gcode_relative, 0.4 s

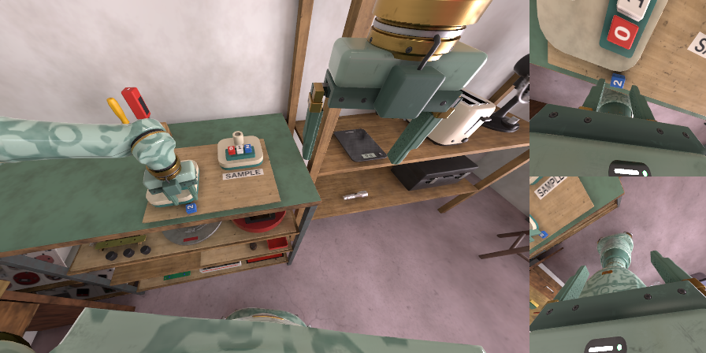R 334 -100 343, 0 0 -100, 0 -100 0, 110. L 408 259 68, 0 0 -100, 38 -92 0, 44. Base. Camera 144 6 507, 64 5 -77, 7 -100 0

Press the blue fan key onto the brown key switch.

T2 G91 G1 X-3.9 Y-2.1 Z-11.1 A0.1 B-0.3 C0.4 S44.4
